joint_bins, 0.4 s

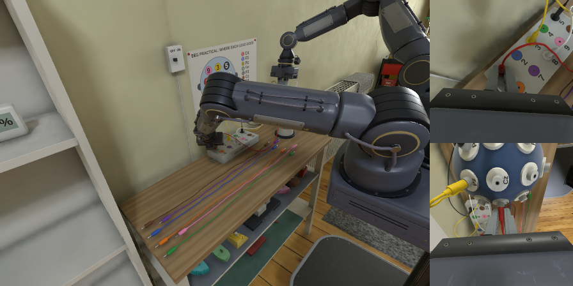R joints 16 41 29 85 -33 63 -67, 533 -174 240, 0 18 -98, -100 0 0, 11. L joints 25 72 26 69 -9 21 -68, 674 147 59, 43 -51 -74, -76 -65 0, 11. Torso joints 555. Base. Camera -2 703 577, 66 -56 -50, -68 -73 -9

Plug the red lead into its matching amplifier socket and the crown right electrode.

128 128 128 128 128 128 128 60 128 128 128 128 128 128 128 60 128 128 128 128
